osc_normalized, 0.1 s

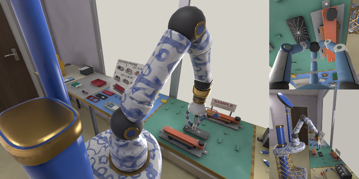R 422 -154 93, 0 -1 -100, -69 72 0, 22, tips 0 -19 145, 18 11 146, -16 9 146. Base. Camera -211 -231 623, 71 51 -48, 57 -82 -3

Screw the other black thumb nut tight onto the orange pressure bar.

[-0.049, 0.121, -0.002, 0.000, -0.005, 0.125, 0.89, 0.000, 0.000, 0.000, 0.000, 0.000, 0.000, 0.000, 0.000, 0.000, 0.000, 0.000, 0.000]
